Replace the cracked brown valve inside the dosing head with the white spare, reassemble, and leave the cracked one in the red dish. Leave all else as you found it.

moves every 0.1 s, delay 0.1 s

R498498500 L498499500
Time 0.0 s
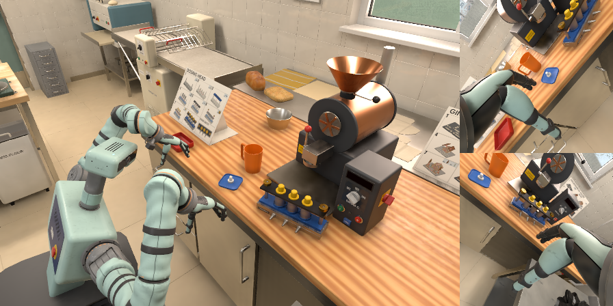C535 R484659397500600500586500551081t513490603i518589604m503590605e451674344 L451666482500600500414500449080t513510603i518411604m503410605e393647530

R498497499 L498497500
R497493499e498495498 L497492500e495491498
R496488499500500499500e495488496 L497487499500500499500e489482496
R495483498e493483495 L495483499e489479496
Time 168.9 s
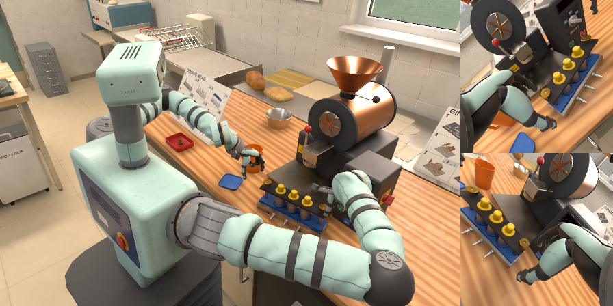C535 R577669422482598509544500590040t513503605i513575605m505536562e564616325 L522670465513598485418502444041t513498605i513425605m505463562e443617510

R498498500500500500500 L496497499499494500500
hold
hold
hold
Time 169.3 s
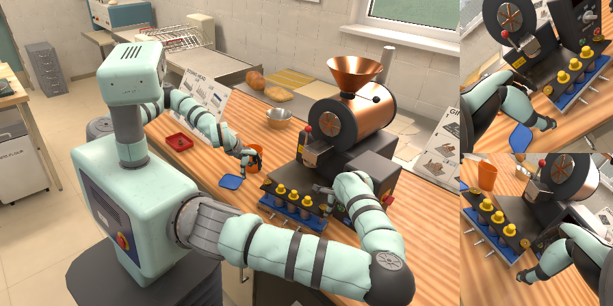C535 R577669422481598509543500590040t513503605i513575605m505536562e564616325 L521669465514598484424500435041t513498605i513425605m505463562e444616509

hold
hold
hold
hold
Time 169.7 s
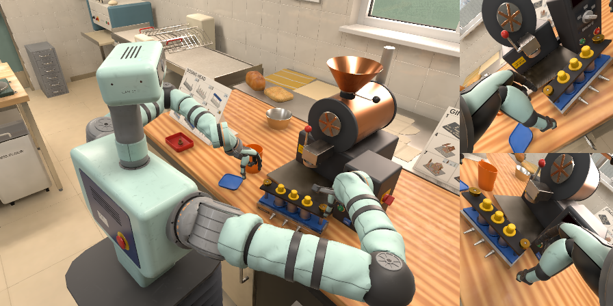C535 R577669422481598509543500590040t513503605i513575605m505536562e564616325 L521669465514598484424500435041t513498605i513425605m505463562e444616509

hold
hold
hold
hold
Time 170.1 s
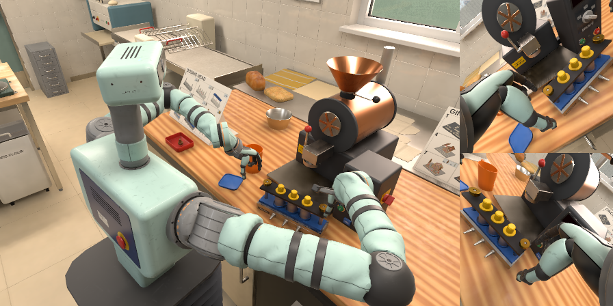C535 R577669422481598509543500590040t513503605i513575605m505536562e564616325 L521669465514598484424500435041t513498605i513425605m505463562e444616509

done
